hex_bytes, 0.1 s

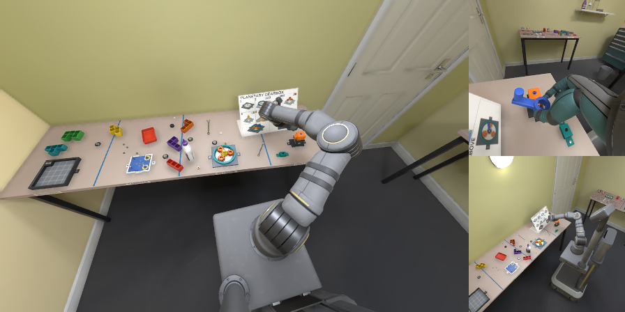R 285 572 576, 27 79 55, 85 7 -53, 14, tips 14 20 104, 14 56 105, 5 38 52. Base. Camera 716, 0 82 57, 100 0 0

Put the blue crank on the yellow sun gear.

802802804800800800FFF8008008008008008008008008008309977B0
